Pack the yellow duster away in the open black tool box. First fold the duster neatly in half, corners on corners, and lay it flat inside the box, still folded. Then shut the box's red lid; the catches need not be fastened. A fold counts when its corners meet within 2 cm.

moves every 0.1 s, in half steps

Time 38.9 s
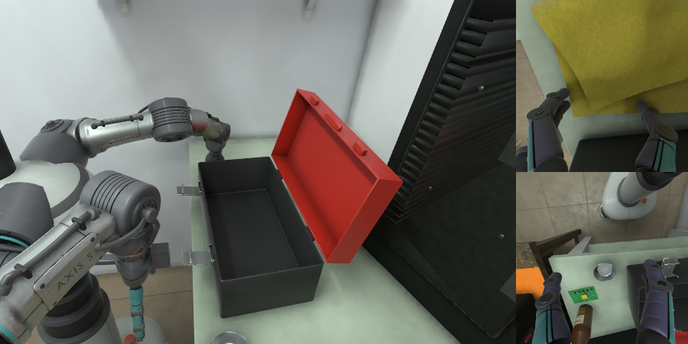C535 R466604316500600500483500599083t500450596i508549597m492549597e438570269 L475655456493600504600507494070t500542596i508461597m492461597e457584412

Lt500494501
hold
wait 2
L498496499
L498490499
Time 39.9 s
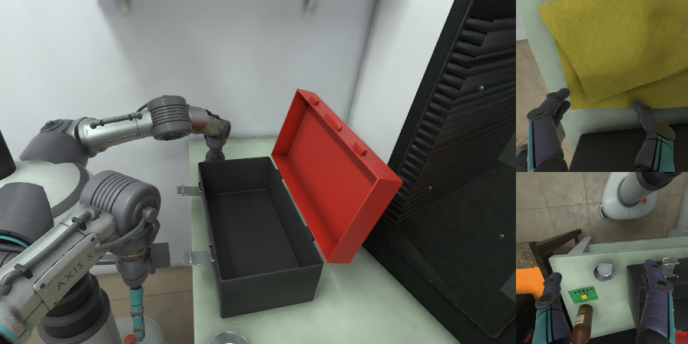C535 R466604316500600500483500599083t500450596i508549597m492549597e438570269 L475653456493600504600507494066t500538596i508461597m492461597e457583411

hold
hold
L500500500500502500500t500497500i500503500m500503500
L502500501500504500500t500493500i500506500m500506500
L504500499501506498500t500490500i500510500m500509500
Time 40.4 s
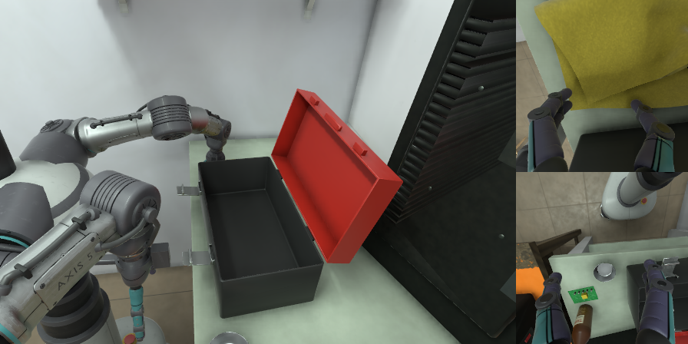C535 R466604316500600500483500599083t500450596i508549597m492549597e438570269 L476653456493600504599507492060t500536596i508465597m492464597e457583411

L506500500501506498500t500490500i500511500m500511500
L506498502500506500500i500505500m500510500
L506500502500506500500t500495500i500505500m500504500e503508499
L506500500500506500500t500501500i500501500
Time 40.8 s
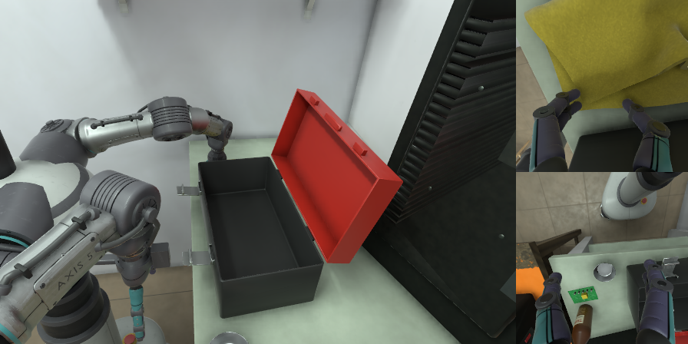C535 R466604316500600500483500599083t500450596i508549597m492549597e438570269 L477653457494600505599507487043t500527596i508472597m492473597e457584411

L506500500498506499500t500497500i500509499m500507499
L504500501500506500500t500504500i500501500m500502500
L504500501500508500500t500500499i500501500
L506500500500508500500t500497499i500501500m500501500
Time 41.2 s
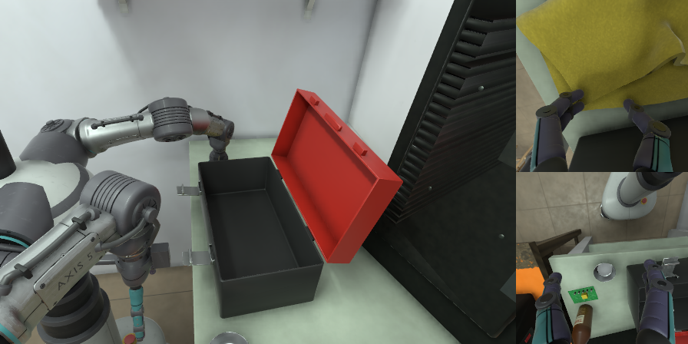C535 R466604316500600500483500599083t500450596i508549597m492549597e438570269 L478653457494600505598506482042t500529596i508475597m492476597e457584412

L506500500500506500500t500497500i500499500m500499500
L504500499500506500500
L504502501501506498500i500499500
L504506501
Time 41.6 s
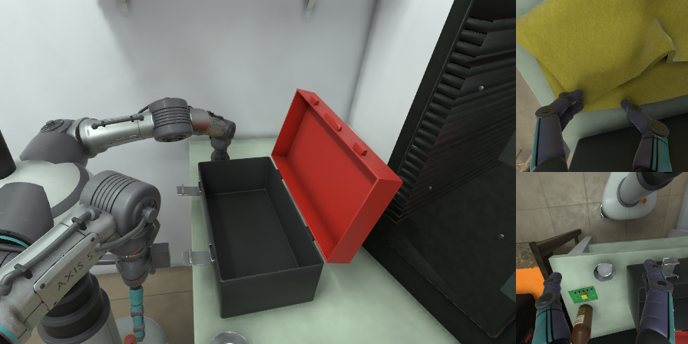C535 R466604316500600500483500599083t500450596i508549597m492549597e438570269 L479654457495600505597506478039t500526596i508475597m492476597e457584412

L502510501
L500510500
L500508500
hold
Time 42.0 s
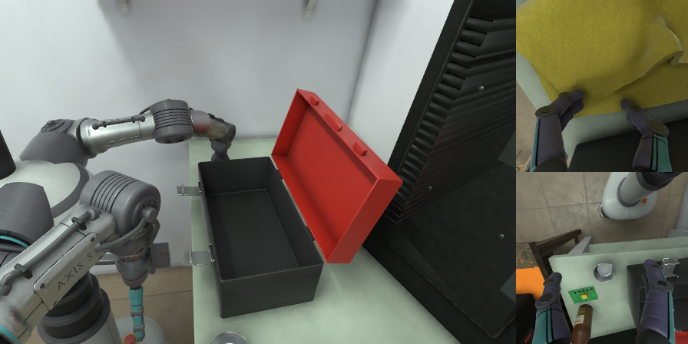C535 R466604316500600500483500599083t500450596i508549597m492549597e438570269 L480656457495600505597506478039t500526596i508475597m492475597e457586413

hold
L496502499499496502500t500502500i500498500m500498500
L494502498497492501500t500506500i500494500m500494500
L492502497498490499500t500510500i500489500m500489500
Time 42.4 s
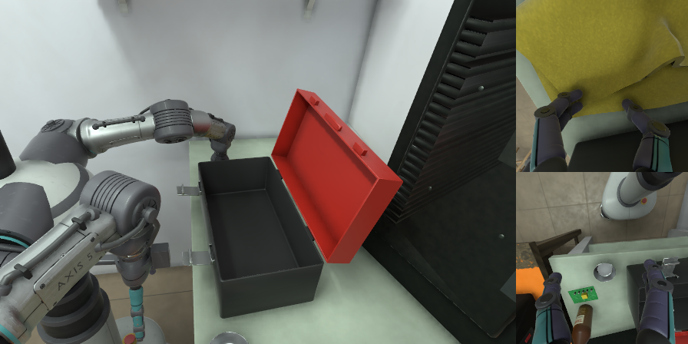C535 R466604316500600500483500599083t500450596i508549597m492549597e438570269 L479656457495600504598506481043t500528596i508473597m492474597e457586413

L492502497501488498500t500515499i500484499m500484499
L492502497500490500500t500515499i500485499m500484499
L494502500500492500500t500514498i500487498m500486498
L494502500501492498500
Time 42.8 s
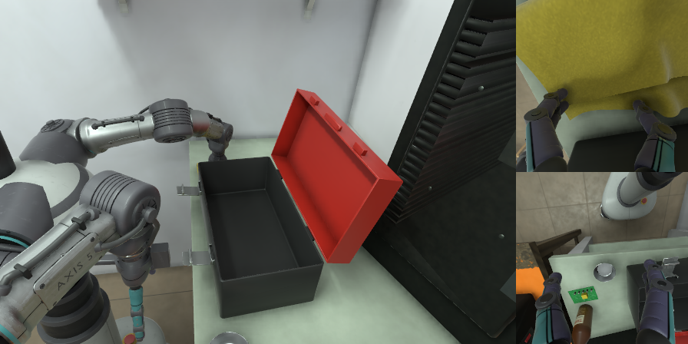C535 R466604316500600500483500599083t500450596i508549597m492549597e438570269 L477656456495600504599505488072t500541596i508458596m492458596e457585412

L494502498501492498500t500507498
L494500498500492500500i500498500m500498500
L494500500500494500500t500502499i500501500m500501500
L494500500500496500500t500491502i500506502m500506502
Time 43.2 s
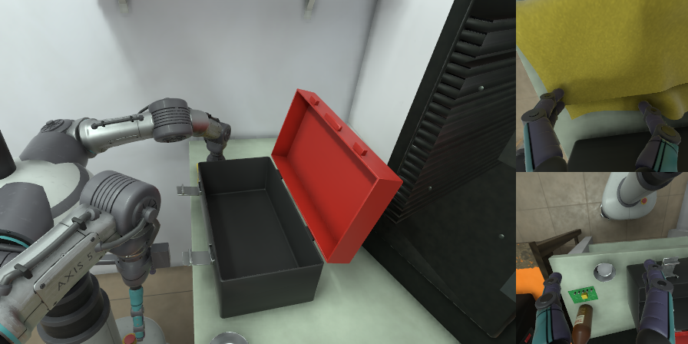C535 R466604316500600500483500599083t500450596i508549597m492549597e438570269 L476656456496600504600505493078t500545594i508456595m492456595e457584412

L498500499t500479502i500515503m500515503
Lt500467498i500524501m500524501
Lt500464493i500528499m500528499
Lt500476494i500521498m500521498
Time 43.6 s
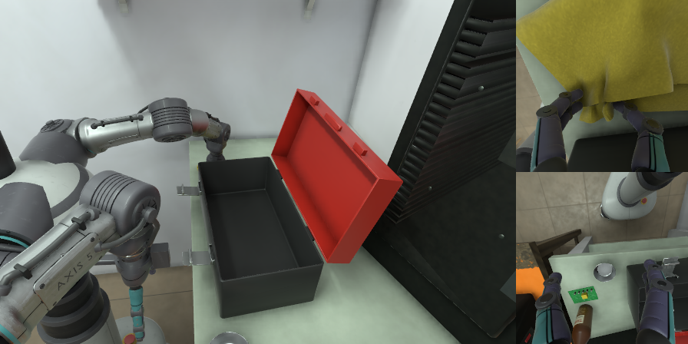C535 R466604316500600500483500599083t500450596i508549597m492549597e438570269 L476656456495600504600505494022t500512593i508479597m492478597e457584411

Lt500491497i500512497m500511497
L500502500t500493499i500514496m500514496
Lt500496501i500509498m500509498
Lt500499502i500505500m500505500
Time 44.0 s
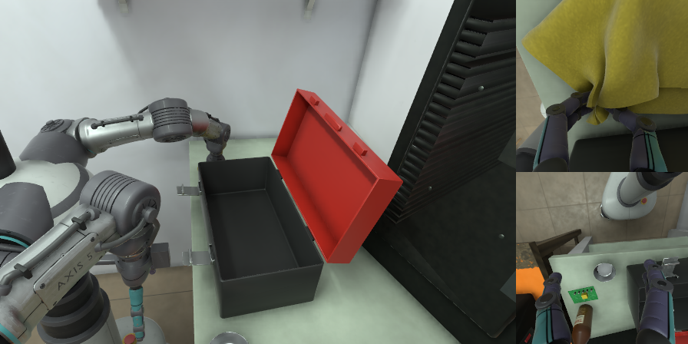C535 R466604316500600500483500599083t500450596i508549597m492549597e438570269 L476656456495600504600505494009t500507593i508488595m492486596e457584411

Lt500501501i500502500
Lt500501501i500501500m500502500
Lt500501501i500501500
L500500500t500505502i500497501m500498501
L500498500t500517504i500486503m500487502
L500496500t500529502i500475501m500477501
